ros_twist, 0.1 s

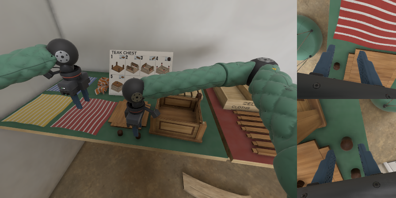R 519 -8 55, 0 0 -100, -94 34 0, 42. L 601 217 168, 0 0 -100, 94 -34 0, 42. Camera 148 -9 502, 79 -10 -60, -13 -99 0

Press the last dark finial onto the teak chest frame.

right_twist: {linear: {x: -0.011, y: 0.001, z: -0.070}, angular: {x: 0.00, y: 0.00, z: 0.00}}
right_gripper: {position: 0.042}
left_twist: {linear: {x: 0.000, y: 0.000, z: 0.000}, angular: {x: 0.00, y: 0.00, z: 0.00}}
left_gripper: {position: 0.042}
